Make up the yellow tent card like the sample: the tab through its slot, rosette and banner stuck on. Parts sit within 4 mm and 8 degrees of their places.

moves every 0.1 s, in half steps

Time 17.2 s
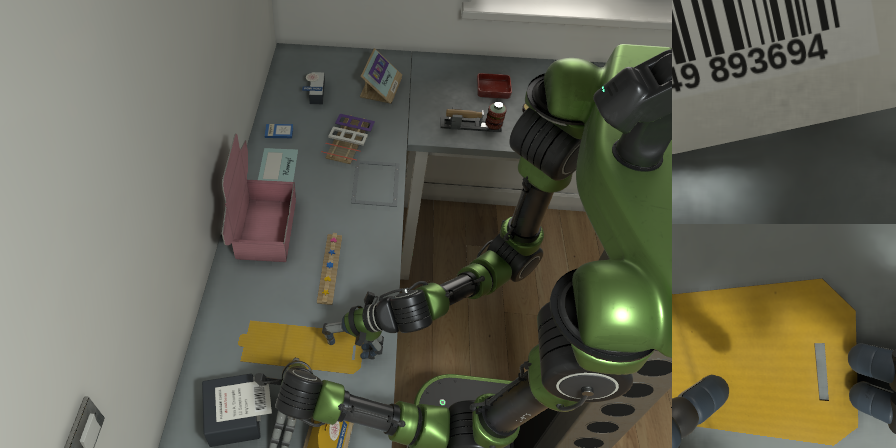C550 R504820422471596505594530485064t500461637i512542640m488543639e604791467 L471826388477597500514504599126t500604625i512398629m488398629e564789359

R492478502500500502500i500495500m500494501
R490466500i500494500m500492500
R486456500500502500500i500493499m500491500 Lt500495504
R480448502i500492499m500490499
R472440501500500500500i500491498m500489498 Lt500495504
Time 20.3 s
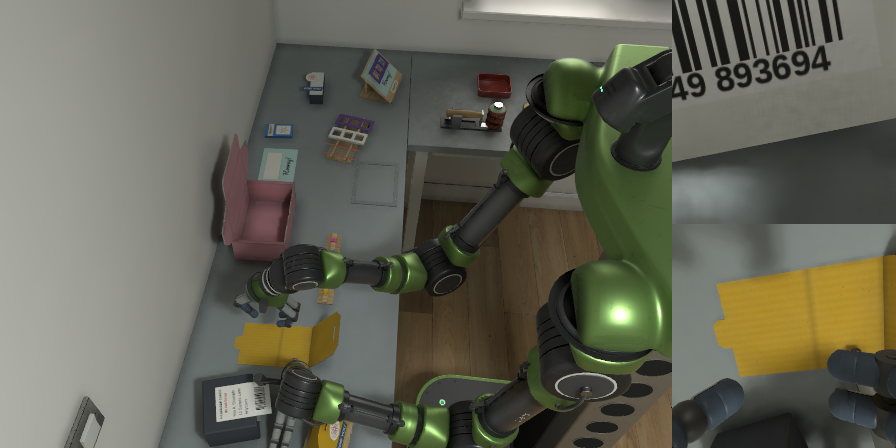C550 R458796426496600502599505486038t500473631i512529633m488529634e556778449 L470826388477597499512504599126t500603626i512398629m488398629e565789359

R408554506491494448500t500499497i500499496m500500496
R418562506493494456500t500496500i500500498m500500498
R430580504495494470500i500503501
R448594503496496484500 Lt500497503
R468592503498498496500
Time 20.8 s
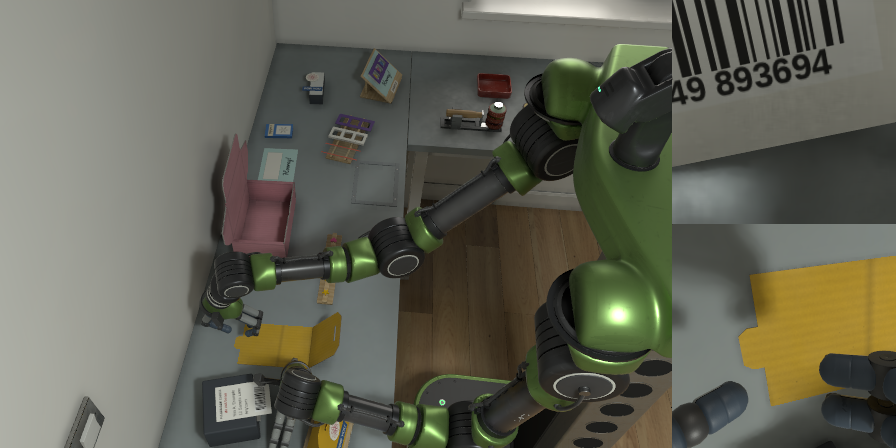C550 R442813427523597499597477490036t500473629i512526631m488526630e531758447 L470826388477597499513504599126t500604626i512398629m488398629e565789359

R484570504500500504500
R494540502 Lt500496504
Lt500495504
hold
hold
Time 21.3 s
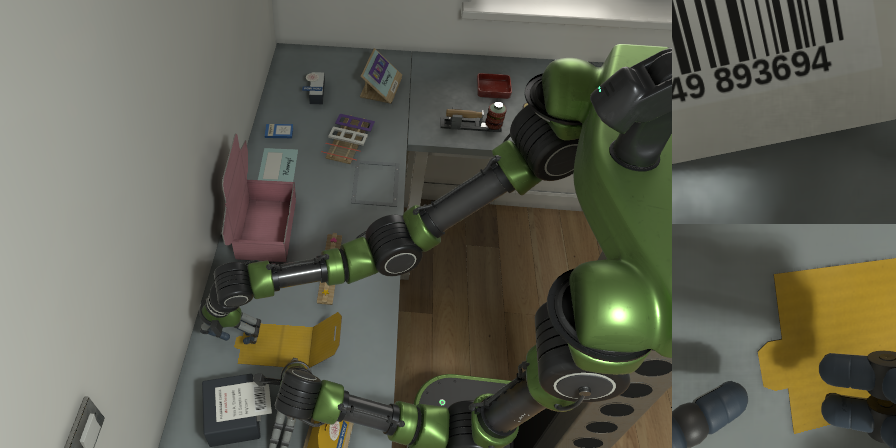C550 R440820427521598499597479490036t500473629i512526631m488526630e530756447 L470826388477597499513504599126t500603626i512398629m488398629e565789359

Lt500495504
R504504502
R506512502498504502500
R508520504498506502500
R508524502
R508520502
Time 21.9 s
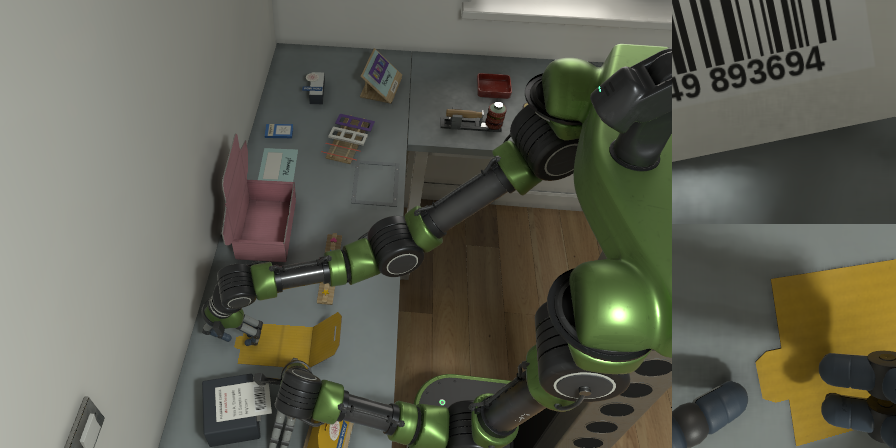C550 R441823428520598497597480488036t500473629i512526631m488526630e531758448 L470826388477597500513503599126t500603627i512398629m488398629e565789359

R508512500
R512506498
R522506499
R528506499
R530506499t500499501
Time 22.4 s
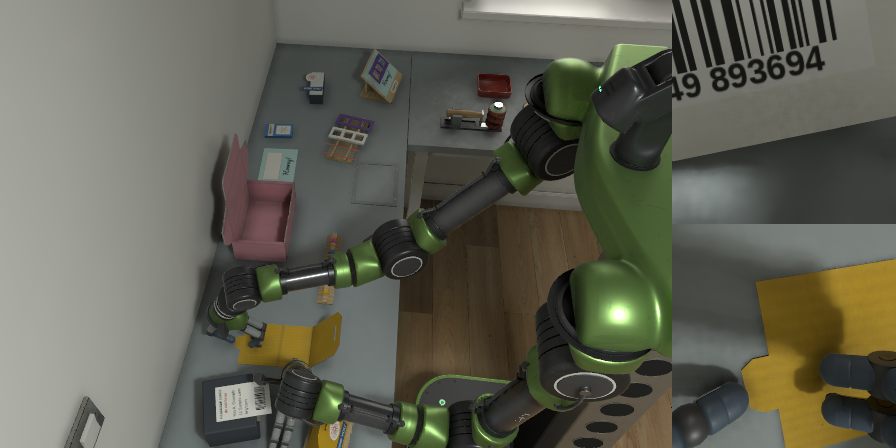C550 R444824427519598497597481488035t500474628i512526631m488526630e534761448 L470826388477597500513503599126t500603627i512398629m488398629e565789359

R526504499t500499502 Lt500497502
hold
R514502498
R510498500
R510492500t500503500 Lt500498501
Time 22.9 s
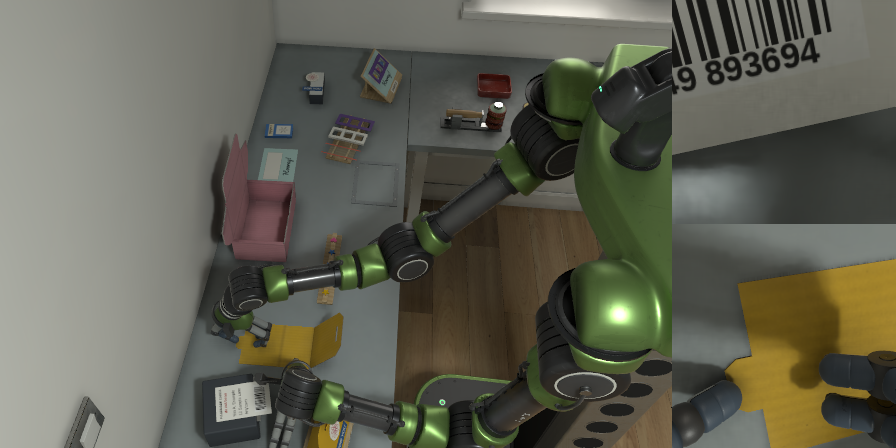C550 R446823427519598497597481488039t500469631i512526631m488526630e537764448 L471826389477597500514503599126t500602628i512398629m488398629e565789359

R510484500498500494500t500505499 Lt500499501
R510474498t500506498
R512464498498500494500t500507498
R518458498500500494500t500508497
R524450499500500492500 Lt500498502
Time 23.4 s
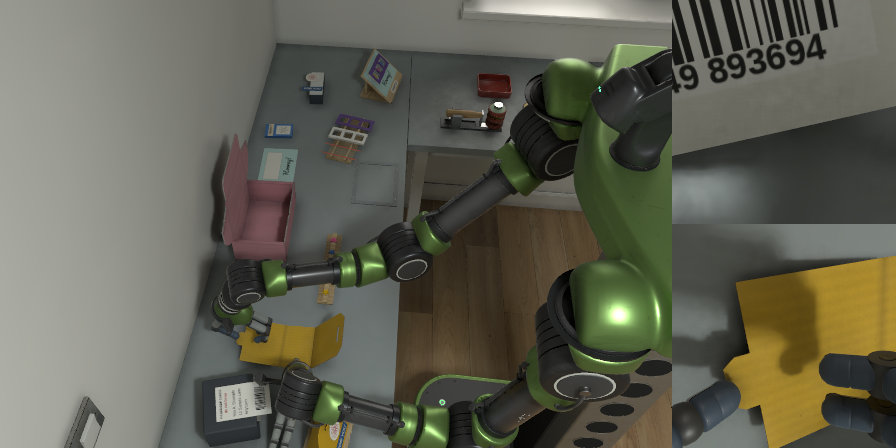C550 R447817427522598497597478488040t500469631i512526631m488526630e536763448 L471826388477597500515503599126t500604626i512398629m488398629e565789359

R534446497500498490500t500509497
R540440497498498490500t500506498
R546438497498500490500t500499500 Lt500496503
R554440497498500490500t500496501
R564448496500500490500 Lt500495504
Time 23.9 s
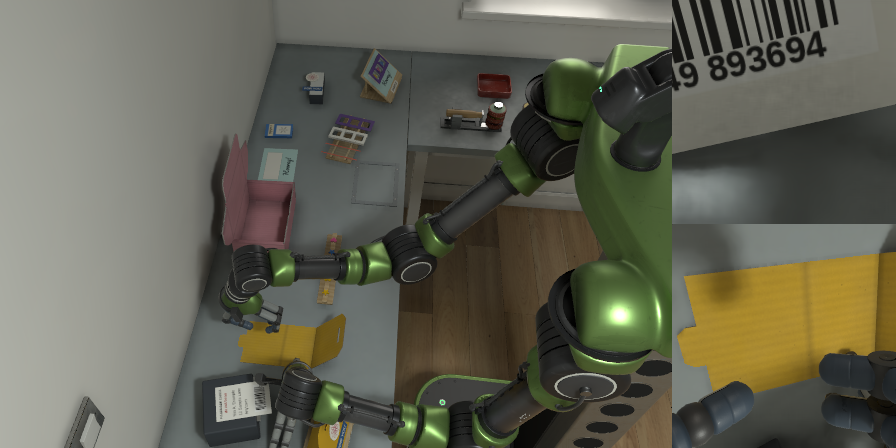C550 R457805426528596496595472488033t500475629i512526631m488526630e539766448 L471826388477597500515504599126t500604626i512398629m488398629e565789359

R572456494500500490500
R574468494498500490500
R576480494498500490500
R568490494498500490500
R556496495500500492500
